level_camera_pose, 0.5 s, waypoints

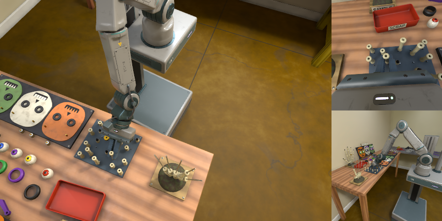R -170 830 261, -26 71 -66, -93 0 37, 11. Base. Camera 871, 3 88 48, 100 -3 0
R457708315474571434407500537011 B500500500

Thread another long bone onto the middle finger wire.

R465691314473571435407499538000 B501500500
